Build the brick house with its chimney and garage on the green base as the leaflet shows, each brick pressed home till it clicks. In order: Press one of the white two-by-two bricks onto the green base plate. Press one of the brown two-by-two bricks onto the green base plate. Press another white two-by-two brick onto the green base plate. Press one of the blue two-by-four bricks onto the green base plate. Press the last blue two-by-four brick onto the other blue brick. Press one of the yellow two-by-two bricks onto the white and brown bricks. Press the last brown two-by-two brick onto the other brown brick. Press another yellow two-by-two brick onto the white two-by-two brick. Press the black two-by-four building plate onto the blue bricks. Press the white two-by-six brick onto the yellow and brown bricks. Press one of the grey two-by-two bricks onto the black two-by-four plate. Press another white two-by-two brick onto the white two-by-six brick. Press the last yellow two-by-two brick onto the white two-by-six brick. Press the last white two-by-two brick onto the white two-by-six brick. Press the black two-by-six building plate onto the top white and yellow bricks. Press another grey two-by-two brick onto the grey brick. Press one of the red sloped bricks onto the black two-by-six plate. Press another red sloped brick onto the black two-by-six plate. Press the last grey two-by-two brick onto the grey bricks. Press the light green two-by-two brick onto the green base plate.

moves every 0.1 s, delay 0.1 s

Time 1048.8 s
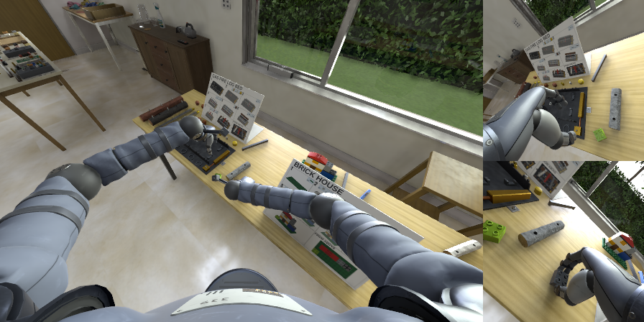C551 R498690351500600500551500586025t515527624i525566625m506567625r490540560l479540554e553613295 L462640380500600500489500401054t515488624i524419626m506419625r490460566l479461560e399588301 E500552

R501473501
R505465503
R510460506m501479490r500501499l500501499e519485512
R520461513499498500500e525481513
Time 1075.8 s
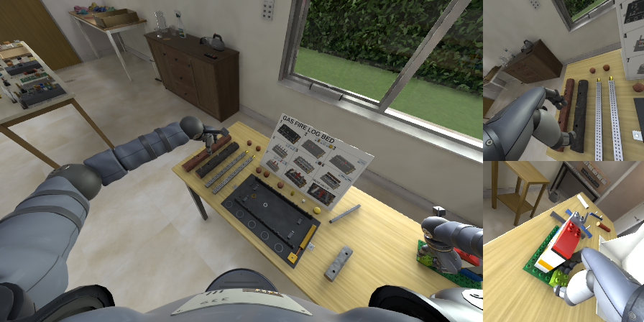C551 R673688279502600499580498440025t516526624i523566626m508566625r490542556l478542551e630578251 L462641380500600500489500401054t515488624i524419626m506419625r490460566l479461560e400588301 E500552

R500499500t500498500i500501500m500501500
R500497500t500498500i500502500m500502500
R499495500t500498500i500504500m500504500
R499492500t500493500i500508500m500508500r500499502l500499501
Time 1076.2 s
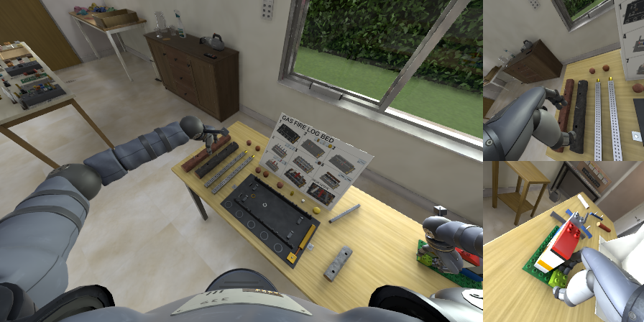C551 R672687279501600499580498440031t516523624i523569626m508569625r490542556l478542551e629577250 L462640380500600500489500401054t515488624i524419626m506419625r490460566l479461560e399588301 E500552

R500485498t500488500i500513500m499513500r500497503l500499504
R501477495t499490500i500510499m499510500r500499506l500499503
R500471487t499495500r500499504l501499505
R500469478r500500503l500500503
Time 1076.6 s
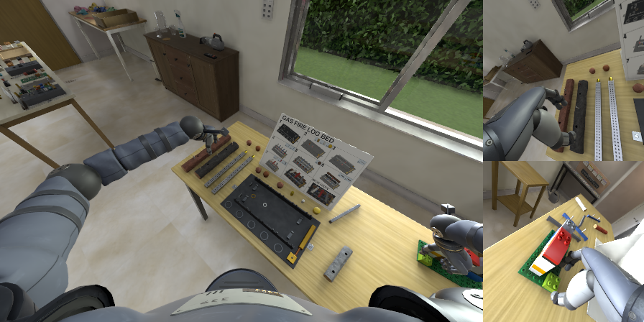C551 R672680277501600499580498440054t515512624i523581626m507581625r490540561l478540554e631571247 L462640380500600500489500401054t515488624i524419626m506419625r490460566l479461560e398588301 E500552

R500468470r500500502l500500503
R500468466r500500502l500500502
R500470466r500500502
R500473468r500500502
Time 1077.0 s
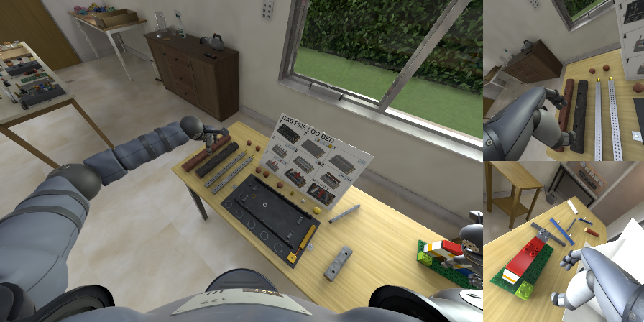C551 R672666264502600499580498440055t515512624i523582625m507582625r490540564l478540558e634555238 L462640380500600500489500401054t515488624i524419626m506419625r490460566l479461560e399588301 E500552

R500478473r500500502l501500501
R500484478e497481487
R500492485l501499501
R500499492
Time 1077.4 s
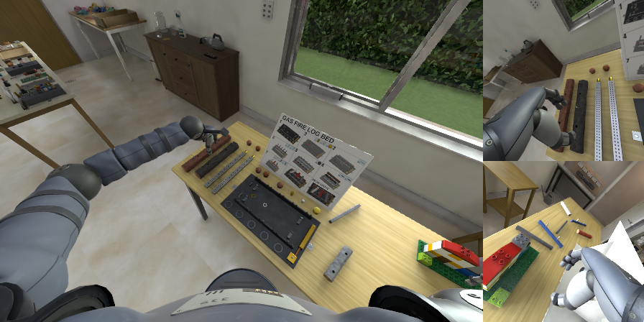C551 R672657253501600499580498440055t515512624i523582625m507582625r490540566l479540559e632542231 L462640380500600500489500401054t515488624i524419626m506419625r490460566l479461560e399588301 E500552

R500502495
R500503499
hold
hold
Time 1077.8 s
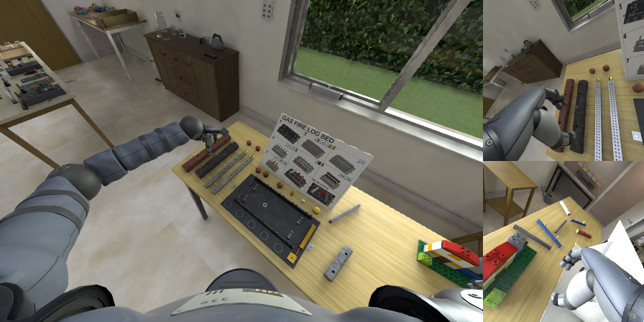C551 R672658251501600499580498440055t515512624i523582625m507582625r490540566l479539560e632542231 L462640380500600500489500401054t515488624i524419626m506419625r490460566l479461560e399588301 E500552

hold
hold
hold
hold
